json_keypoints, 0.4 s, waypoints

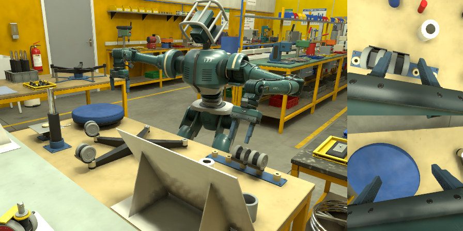R 342 -399 210, 0 0 -100, 0 100 0, 110. L 524 411 148, 41 -7 -91, -16 -99 1, 58. Base. Camera 1502 742 556, -80 -52 -30, -55 84 1
{"right": {"points": [341.8, -398.6, 330.0, 341.8, -463.6, 210.0, 342.0, -333.6, 210.0]}, "left": {"points": [474.6, 419.3, 257.6, 517.5, 372.0, 148.7, 530.1, 449.0, 148.2]}, "base": [0.0, 0.0, 0.000]}

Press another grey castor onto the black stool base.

{"right": {"points": [341.7, -398.5, 329.5, 341.7, -463.5, 209.5, 341.9, -333.5, 209.5]}, "left": {"points": [464.8, 429.5, 258.1, 501.3, 384.2, 146.1, 514.1, 461.1, 146.3]}, "base": [-0.1, 0.0, 0.000]}
